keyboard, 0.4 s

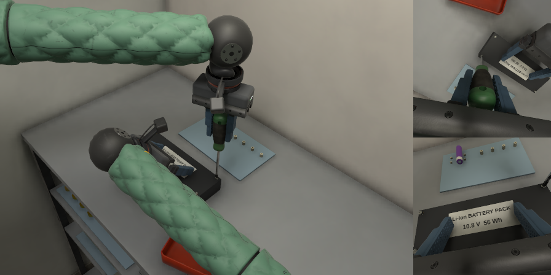R -59 642 633, 53 65 54, 72 0 -70, 100. L 46 505 580, 0 100 0, -92 0 40, 32. Base. Camera 698, 2 67 74, 100 -4 0

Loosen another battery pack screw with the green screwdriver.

L> d3 q47 x31
